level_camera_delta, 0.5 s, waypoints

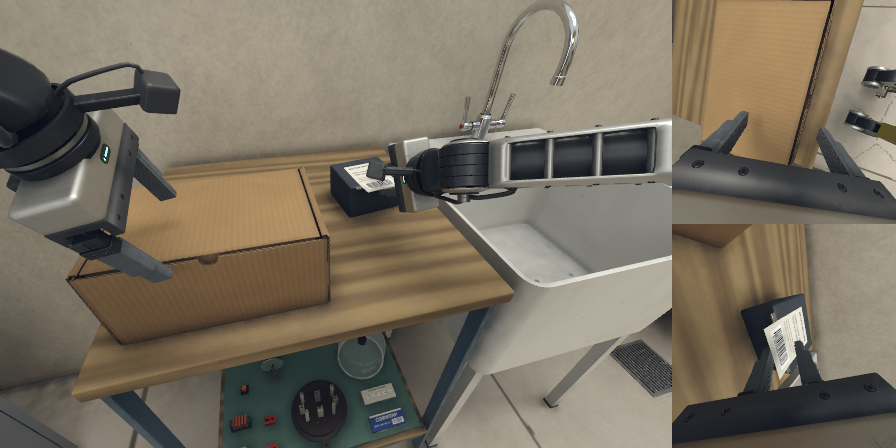R 93 283 503, -33 53 78, -20 -85 49, 30. L -192 202 255, 12 92 37, 24 34 -91, 96. Base. Camera 374, 0 61 79, 100 0 0

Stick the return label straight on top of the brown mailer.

R500497500 L500500500 B500500500
